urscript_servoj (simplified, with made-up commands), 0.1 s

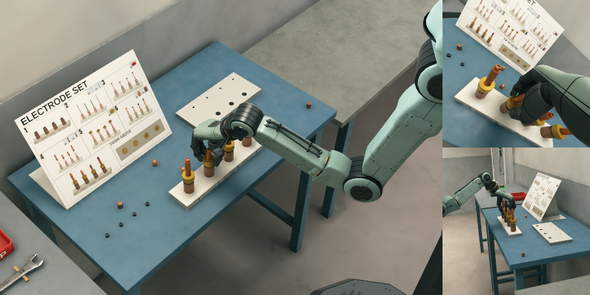R joints -21 9 108 -15 -82 23, 597 161 89, 0 0 -100, 100 -8 0, 25, tips 14 32 148, 31 76 149, 8 77 149, -13 52 67. Torso joints 734. Base. Camera -164 1037 1402, 43 -52 -74, -77 -63 0
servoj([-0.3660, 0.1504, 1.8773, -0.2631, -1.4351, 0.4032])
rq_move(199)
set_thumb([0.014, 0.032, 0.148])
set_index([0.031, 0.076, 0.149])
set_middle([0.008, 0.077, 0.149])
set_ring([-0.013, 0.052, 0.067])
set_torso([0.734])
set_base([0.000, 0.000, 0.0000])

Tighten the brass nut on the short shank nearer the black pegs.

servoj([-0.3998, 0.1654, 1.8600, -0.3522, -1.4777, 0.5457])
rq_move(231)
set_thumb([0.030, 0.065, 0.137])
set_index([0.028, 0.062, 0.145])
set_middle([0.007, 0.062, 0.143])
set_base([0.000, 0.000, -0.0003])
